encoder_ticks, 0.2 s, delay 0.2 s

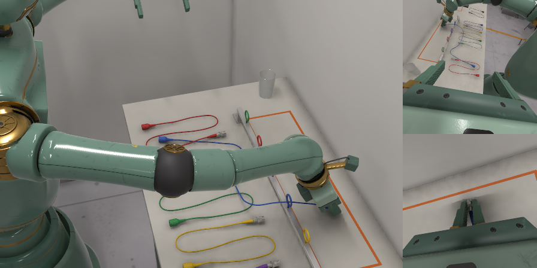R joints 103 29 -112 48 -102 55 12, 761 -325 20, 47 -3 -88, -6 -100 0, 13. L joints 82 58 -41 104 -85 99 -71, 489 195 285, 1 -82 -57, -100 -1 1, 110. Torso joints 219. Camera 277 -1067 997, 17 72 -67, 97 -25 -2
3219,2383,769,2597,886,2671,2186,13,2985,2711,1587,3227,1077,3175,1243,110,219

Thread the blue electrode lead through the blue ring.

3220,2384,769,2598,886,2672,2185,30,2985,2711,1587,3227,1077,3175,1243,110,219
